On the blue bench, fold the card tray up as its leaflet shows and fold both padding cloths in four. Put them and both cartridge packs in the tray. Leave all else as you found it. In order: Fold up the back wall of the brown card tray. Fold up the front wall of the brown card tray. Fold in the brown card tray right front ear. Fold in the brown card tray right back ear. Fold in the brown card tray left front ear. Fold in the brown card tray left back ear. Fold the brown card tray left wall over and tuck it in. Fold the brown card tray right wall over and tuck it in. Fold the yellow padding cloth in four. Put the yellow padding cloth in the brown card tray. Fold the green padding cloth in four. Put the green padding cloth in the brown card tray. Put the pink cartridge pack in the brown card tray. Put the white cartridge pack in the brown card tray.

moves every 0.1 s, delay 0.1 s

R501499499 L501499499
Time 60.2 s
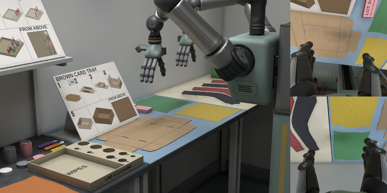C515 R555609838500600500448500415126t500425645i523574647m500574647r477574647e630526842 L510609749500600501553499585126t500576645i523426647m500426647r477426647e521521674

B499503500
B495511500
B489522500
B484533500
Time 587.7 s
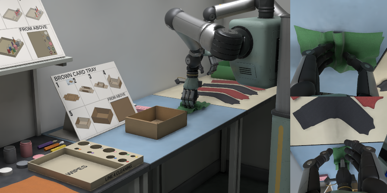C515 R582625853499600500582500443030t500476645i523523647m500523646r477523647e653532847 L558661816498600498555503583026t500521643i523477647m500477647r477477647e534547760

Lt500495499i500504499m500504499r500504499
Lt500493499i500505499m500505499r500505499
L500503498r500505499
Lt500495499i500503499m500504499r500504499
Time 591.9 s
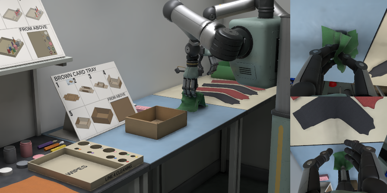C515 R582625854499600500582500443030t500476645i523523647m500523646r477523647e653532847 L559647816500600500556501583001t500507643i523494645m500488647r477494645e532537756

hold
L500499499
L499494497i500501500r500502500
L498487496501500500500
L498483495r500502499
L497482494t500494497m500508497
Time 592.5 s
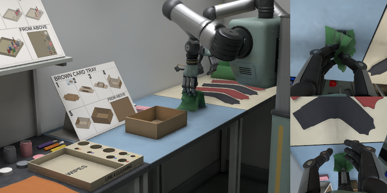C515 R582625854499600500582500443030t500476645i523523647m500523646r477523647e653532847 L558644815500600500556500583001t500506643i523494645m500488647r477495645e532536755

L497482493
L497482493i500501500
L496484491
L495486488
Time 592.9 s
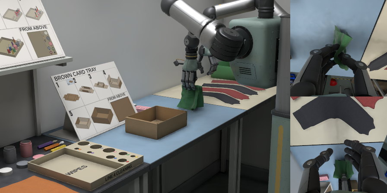C515 R582625854499600500582500443030t500476645i523523647m500523646r477523647e653532847 L557636813500600500556500583001t500506643i523495645m500488647r477496645e530531751

L493488485499500500500
L492490482498501500500
L492492479
L491493477499501501500
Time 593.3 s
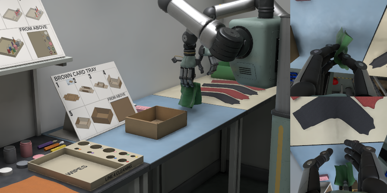C515 R582625854499600500582500443030t500476645i523523647m500523646r477523647e653532847 L554631806500600499556501583001t500506643i523495645m500488647r477496645e527527746

L490493476e492491485
L490493475499500501500
L490493475498501501500
L490493476
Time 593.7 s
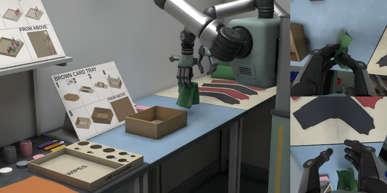C515 R582625853499600500582500443030t500476645i523523647m500523646r477523647e653532847 L550628796498600498557503582001t500506643i523495645m500488647r477496645e522522738

L490492475498501501500
L490492475
L490493475499500501500
L490493475499501501500
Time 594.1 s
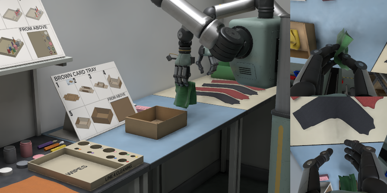C515 R582625853499600500582500443030t500476645i523523647m500523646r477523647e653532847 L545625786497600496558506581001t500506643i523495645m500488647r477496645e518519730

L490493475498501501500
L490493476
L490492476499500501500e496493480
L490492475498501501500
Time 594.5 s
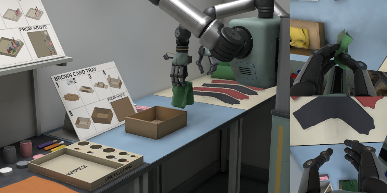C515 R582625853499600500582500443030t500476645i523523647m500523646r477523647e653532847 L540623775495600494558508581001t500506643i523495645m500488647r477496645e514517721

L491493476
L491493477
L494495484499500501500
L498498493
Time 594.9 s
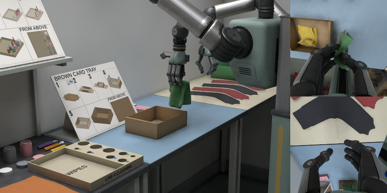C515 R581625853499600500582500443030t500476645i523523647m500523646r477523647e653532847 L536620765494600492559509580001t500506643i523495645m500488647r477496645e512515710

hold
hold
hold
hold
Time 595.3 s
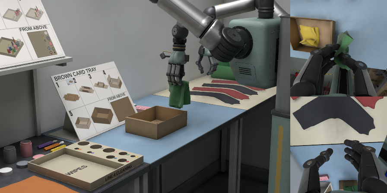C515 R582625854499600500582500443030t500476645i523523647m500523646r477523647e653532847 L536620765494599492559511580001t500506643i523495645m500488647r477496645e512514710

hold
hold
hold
hold
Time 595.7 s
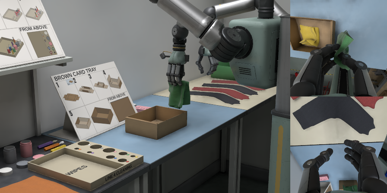C515 R581625853499600500582500443030t500476645i523523647m500523646r477523647e653532847 L536620765494599492559511580001t500506643i523495645m500488647r477496645e512514710

hold
hold
hold
hold
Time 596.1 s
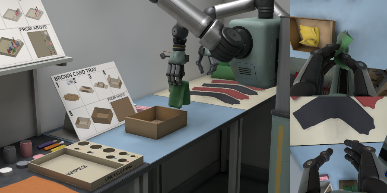C515 R581625853499600500582500443030t500476645i523523647m500523646r477523647e653532847 L536620765494599492559511580001t500506643i523495645m500488647r477496645e512514710

hold
hold
hold
hold
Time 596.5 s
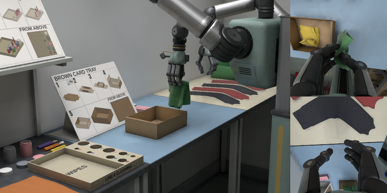C515 R581625853499600500582500443030t500476645i523523647m500523646r477523647e653532847 L536620765494599492559511580001t500506643i523495645m500488647r477496645e512514710

hold
L499505497501500499500
L497511495502500498500
L496514493503500498500
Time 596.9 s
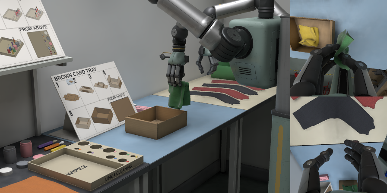C515 R582625853499600500582500443030t500476645i523523647m500523646r477523647e653532847 L536621764495600492559509580001t500506643i523495645m500488647r477496645e511515709

L495514493503500498500
L495512492503500498500
L494510491503500498500
L494508489503501498500
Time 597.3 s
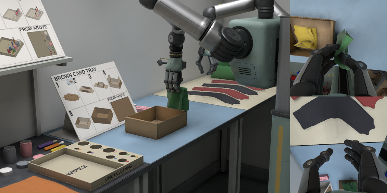C515 R581625853499600500582500443030t500476645i523523647m500523646r477523647e653532847 L533627761498600497559504580001t500506643i523495645m500488647r477496645e507520705

L493507488503500498500
L492507487503500498500e487519479
L492507488503500498500e487520479
L492507488503500498500e491516480
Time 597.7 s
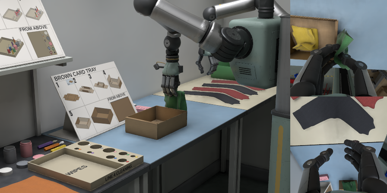C515 R582625853499600500582500443030t500476645i523523647m500523646r477523647e653532847 L530631757501600501560498580001t500506643i523495645m500488647r477496645e502526696

L493507488503500498500e492518479
L493507488503500498500e491522477
L493507488502500498500e492520477
L492507488503500498500e496515478
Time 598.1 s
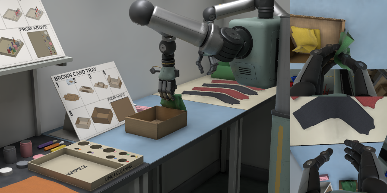C515 R581625853499600500582500443030t500476645i523523647m500523646r477523647e653532847 L526634752504600506559493580001t500506643i523495645m500488647r477496645e498534685

L493507488503500498500
L493507489503500498500
L494507489503500498500e499517479
L494507490503500498500e498523477
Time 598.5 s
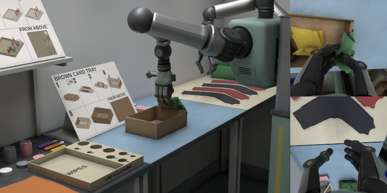C515 R581625853499600500582500443030t500476645i523523647m500523646r477523647e653532847 L522638747507599510559488580001t500506643i523495645m500488647r477496644e496540675

L494508490504500497500
L494508490504500497500
L494508491504500497500
L495509492504500497500e503519478
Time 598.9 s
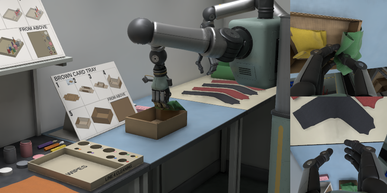C515 R581625853499600500582500443030t500476645i523523647m500523646r477523647e653532847 L519641743512598516559480579001t500506643i523495645m500488647r477496644e497549663

L496509491505500497500e505522476
L495509491505500497500
L495508492505500497500
L496508493504500497500
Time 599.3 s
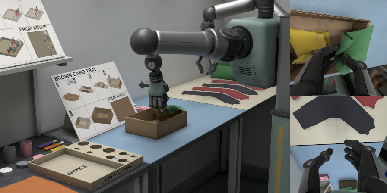C515 R581625853499600500582500443030t500476645i523523647m500523646r477523647e653532847 L517646739516596523557472577001t500506643i523495645m500488647r477496644e499557653

L496507493504500497500
L496507494504500497500
L496507493503500498500
L497507493502500498500
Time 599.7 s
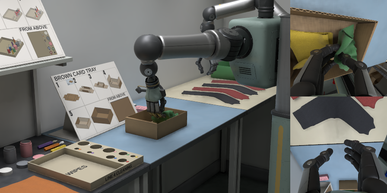C515 R581625853499600500582500443030t500476645i523523647m500523646r477523647e653532847 L514649736521594528556465575001t500506643i523495645m500488647r477496644e503562645

L496507493502500498500
L496506493503500498500
L497506493503500498500
L497506494503500499500
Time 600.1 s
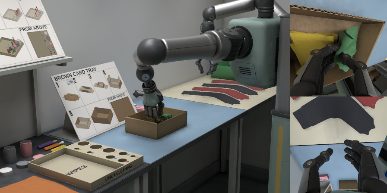C515 R581625853499600500582500443030t500476645i523523647m500523646r477523647e653532847 L512653733524592532555460574001t500506643i523495645m500488647r477496644e506565640

L497505494502500499500
L498502496501500499500
L500500499
hold
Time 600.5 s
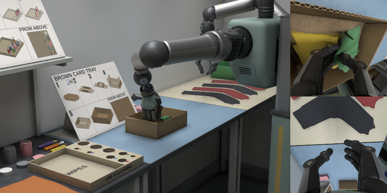C515 R581625853499600500582500443030t500476645i523523647m500523646r477523647e653532847 L511655731525591534554458573001t500506643i523495645m500488647r477496644e508567637

hold
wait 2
L502499500
L502498501
hold
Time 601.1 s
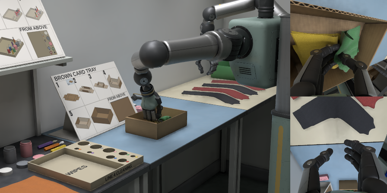C515 R581625853499600500582500443030t500476645i523523647m500523646r477523647e653532847 L511655732525591534554458573001t500506643i523495645m500488647r477496644e508567638

hold
hold
L500500498502500499500
L498501495504500497500
L497501494505500497500
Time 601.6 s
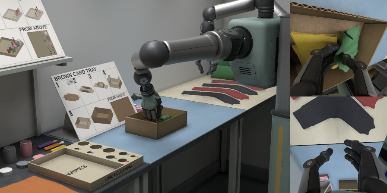C515 R581625853499600500582500443030t500476645i523523647m500523646r477523647e653532847 L511655732526590535554457572001t500506643i523495645m500488647r477496644e508567637

L497501494505500497500
L497501495504500497500
L498501495504500497500
L499500497503500497500t500497499i500499500m500507498r500499501
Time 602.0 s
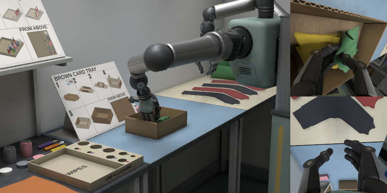C515 R581625853499600500582500443030t500476645i523523647m500523646r477523647e653532847 L509655729530586541552449569001t500506643i523495645m500488647r477496644e511569633

L500500498502500498500t500502501i500497501m500504499r500496502
L501499500t500507501i500493501m500500499r500492502
L502498501t500505501i500496501m500502499r500495501
Lt500508501i500494501m500498500r500493501
